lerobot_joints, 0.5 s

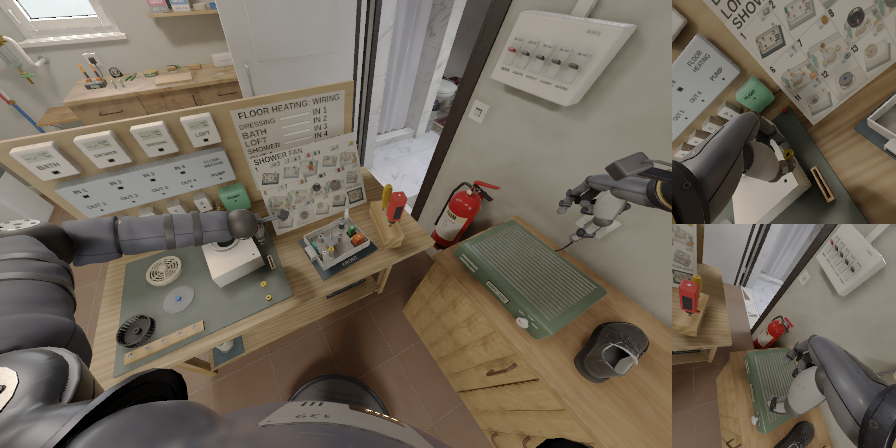R joints 79 88 -64 121 72 -75 43, 470 -400 388, 0 0 -100, 99 -14 0, 37, tips 15 11 124, 15 82 126, 6 44 74, -10 40 66, -22 39 60. L joints 67 58 -98 106 29 -68 98, 533 320 115, 1 0 -100, -87 -50 -1, 6, tips 15 -32 125, 16 -61 126, 7 -44 68, -10 -41 61, -22 -41 55. Torso joints 810. Base. Head 8 50. Camera 127 10 717, 64 9 -77, 14 -99 0
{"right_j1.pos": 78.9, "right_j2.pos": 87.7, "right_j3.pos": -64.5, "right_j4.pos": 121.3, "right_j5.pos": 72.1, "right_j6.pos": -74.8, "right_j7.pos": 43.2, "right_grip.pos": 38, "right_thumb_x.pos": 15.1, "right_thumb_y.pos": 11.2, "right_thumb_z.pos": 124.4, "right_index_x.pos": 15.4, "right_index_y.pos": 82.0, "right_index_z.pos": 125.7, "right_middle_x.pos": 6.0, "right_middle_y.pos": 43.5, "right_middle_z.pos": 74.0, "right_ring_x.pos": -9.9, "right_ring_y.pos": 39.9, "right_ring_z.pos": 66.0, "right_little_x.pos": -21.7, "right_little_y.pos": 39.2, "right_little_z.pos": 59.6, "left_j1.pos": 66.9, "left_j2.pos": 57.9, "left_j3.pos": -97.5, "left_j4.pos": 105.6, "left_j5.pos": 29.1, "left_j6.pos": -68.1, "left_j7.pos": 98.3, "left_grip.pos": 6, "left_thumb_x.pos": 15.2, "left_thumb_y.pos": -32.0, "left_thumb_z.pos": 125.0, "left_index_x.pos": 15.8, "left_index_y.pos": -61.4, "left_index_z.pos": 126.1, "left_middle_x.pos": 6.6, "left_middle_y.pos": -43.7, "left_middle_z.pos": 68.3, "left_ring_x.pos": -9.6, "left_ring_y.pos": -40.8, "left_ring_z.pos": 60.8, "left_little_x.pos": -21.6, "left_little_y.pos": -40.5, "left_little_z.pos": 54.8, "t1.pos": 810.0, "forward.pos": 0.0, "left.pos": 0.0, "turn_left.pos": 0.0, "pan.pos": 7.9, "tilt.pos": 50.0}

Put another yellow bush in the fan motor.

{"right_j1.pos": 78.8, "right_j2.pos": 87.7, "right_j3.pos": -64.5, "right_j4.pos": 121.3, "right_j5.pos": 72.1, "right_j6.pos": -74.7, "right_j7.pos": 43.3, "right_grip.pos": 38, "right_thumb_x.pos": 15.0, "right_thumb_y.pos": 10.9, "right_thumb_z.pos": 124.4, "right_index_x.pos": 15.4, "right_index_y.pos": 82.7, "right_index_z.pos": 125.8, "right_middle_x.pos": 6.0, "right_middle_y.pos": 43.7, "right_middle_z.pos": 73.9, "right_ring_x.pos": -9.9, "right_ring_y.pos": 39.9, "right_ring_z.pos": 66.1, "right_little_x.pos": -21.5, "right_little_y.pos": 39.2, "right_little_z.pos": 59.2, "left_j1.pos": 68.6, "left_j2.pos": 41.9, "left_j3.pos": -96.9, "left_j4.pos": 96.8, "left_j5.pos": 30.6, "left_j6.pos": -68.0, "left_j7.pos": 92.0, "left_grip.pos": 0, "left_thumb_x.pos": 15.0, "left_thumb_y.pos": -38.5, "left_thumb_z.pos": 123.8, "left_index_x.pos": 16.3, "left_index_y.pos": -55.7, "left_index_z.pos": 124.4, "left_middle_x.pos": 6.5, "left_middle_y.pos": -43.7, "left_middle_z.pos": 68.1, "left_ring_x.pos": -9.7, "left_ring_y.pos": -40.9, "left_ring_z.pos": 60.7, "left_little_x.pos": -21.4, "left_little_y.pos": -40.6, "left_little_z.pos": 54.6, "t1.pos": 810.5, "forward.pos": 0.0, "left.pos": 0.0, "turn_left.pos": 0.0, "pan.pos": 7.9, "tilt.pos": 50.0}
